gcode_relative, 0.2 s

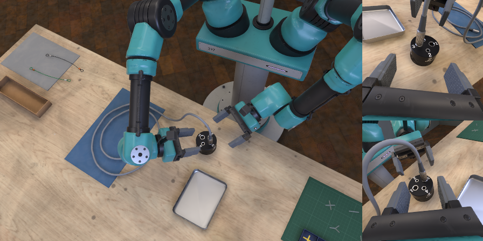R 645 -29 95, -60 74 -31, 78 63 -1, 55. L 553 47 53, 71 -59 -38, -64 -77 0, 94. Camera 983 164 979, -39 -26 -88, -42 91 -8

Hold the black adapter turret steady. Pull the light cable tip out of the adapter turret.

T1 G91 G1 X-7.9 Y10.8 Z-8.8 A0.0 B0.0 C0.0 S26.0
T2 G91 G1 X9.8 Y-10.9 Z-13.7
